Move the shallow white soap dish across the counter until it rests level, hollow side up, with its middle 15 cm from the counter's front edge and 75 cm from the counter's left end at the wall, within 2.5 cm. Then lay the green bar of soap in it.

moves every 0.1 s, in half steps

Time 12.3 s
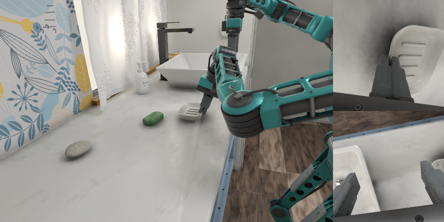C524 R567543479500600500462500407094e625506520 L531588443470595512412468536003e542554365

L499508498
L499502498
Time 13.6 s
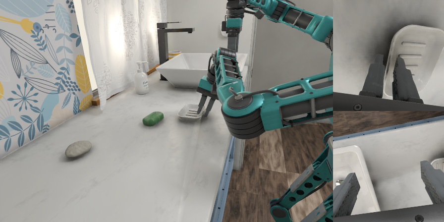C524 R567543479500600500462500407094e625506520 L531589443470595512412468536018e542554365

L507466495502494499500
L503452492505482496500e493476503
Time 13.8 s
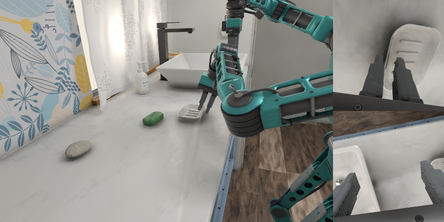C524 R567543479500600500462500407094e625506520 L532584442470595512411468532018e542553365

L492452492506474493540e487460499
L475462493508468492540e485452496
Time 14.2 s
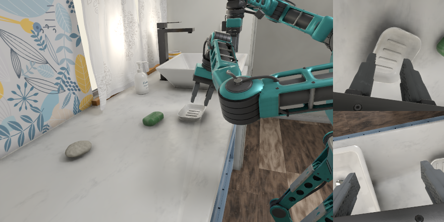C524 R567543479500600500462500407094e625506520 L526577441473596510404472507043e539545364

L452490495508464492540
L451494497508464492540
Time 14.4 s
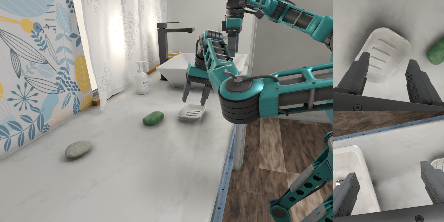C524 R567543479500600500462500407094e625506520 L522576440474596510404474496057e539545364

L453496496509466492537
L453498496510466493500
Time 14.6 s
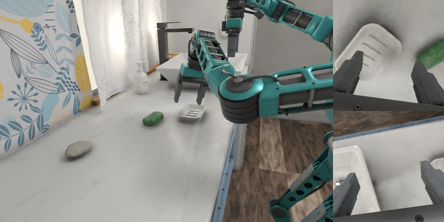C524 R567543479500600500462500407094e625506520 L516575439476597510405478479079e539544364

L452502495508464494500
L453504496508464492500
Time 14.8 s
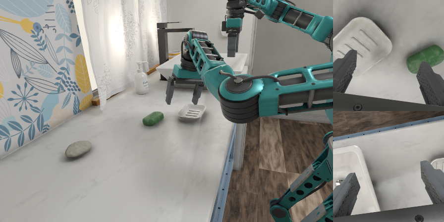C524 R567543479500600500462500407094e625506520 L510576439477597510408482465094e539544365

L452504499508464492500
L452504499508464494500
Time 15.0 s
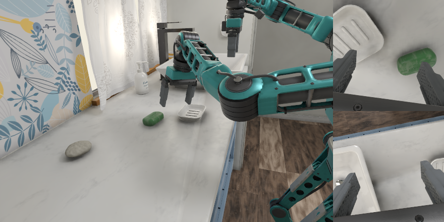C524 R567543479500600500462500407094e625506520 L505576439479597509413486452094e539544366

L453506496508464494500
L453508496510464493500
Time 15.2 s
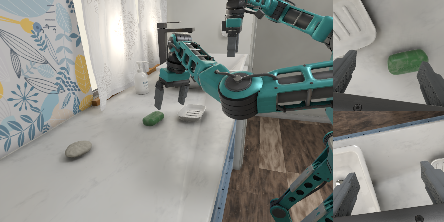C524 R567543479500600500462500407094e625506520 L500577438480597510421490440094e540544368

L453510496510466493500
L453510496508466492500
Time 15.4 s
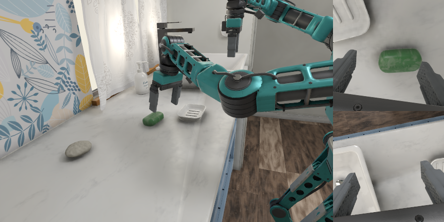C524 R567543479500600500462500407094e625506520 L494578437481598511429494430094e540543369

L454510498506466493500
L458510499507470495500
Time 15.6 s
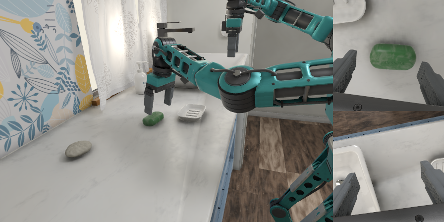C524 R567543479500600500462500407094e625506520 L489579437483598511438498421094e540542372

L469506498506480498500
L485502500504490498500
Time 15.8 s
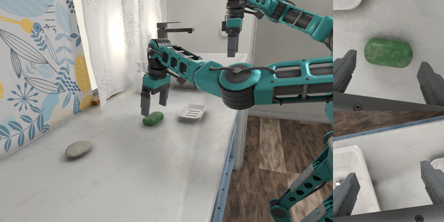C524 R567543479500600500462500407094e625506520 L486580437483598512444500417094e541541374

hold
hold
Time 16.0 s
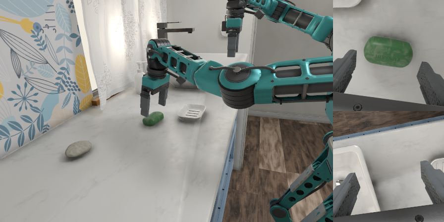C524 R567543479500600500462500407094e625506520 L486580437483598512444501417094e541540374

L497520503
L492538508500498500500
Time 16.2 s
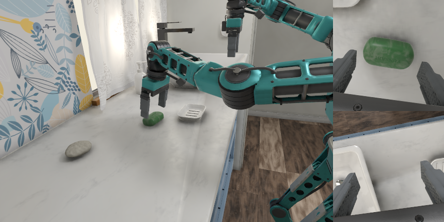C524 R567543479500600500462500407094e625506520 L486583438483598512444501417094e541541375

L491542508
L492534506
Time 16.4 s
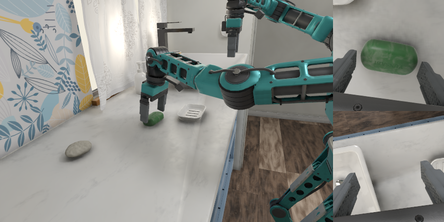C524 R567543479500600500462500407094e625506520 L485587438483598512445501416094e542542377

L495524504
L497514503
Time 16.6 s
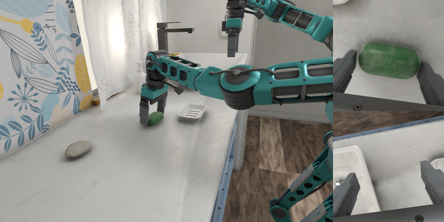C524 R567543479500600500462500407094e625506520 L484589439483598512445501417094e543543378

L498506501
L500502500
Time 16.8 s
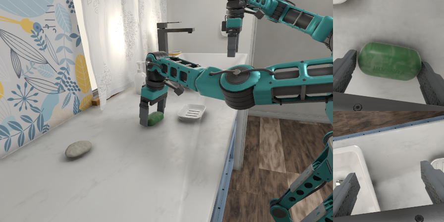C524 R567543479500600500462500407094e625506520 L484590439483598512445501417094e543543378

L500500500501500502460
L500500500500500500460
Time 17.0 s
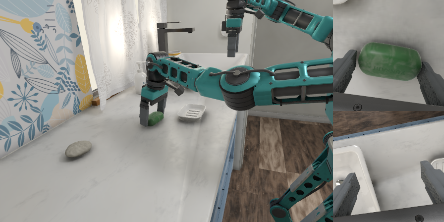C524 R567543479500600500462500407094e625506520 L484590439483598512445500417091e543543378

L499500498500498500460
L500498500500500500460
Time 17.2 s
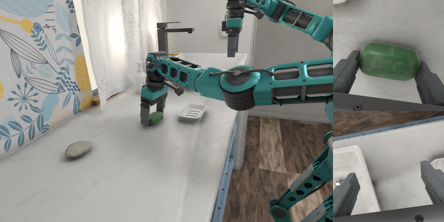C524 R567543479500600500462500407094e625506520 L484590439483598512445500416083e543543378

L500500500500500500490
L500498500500500500490
L500498500500500500490
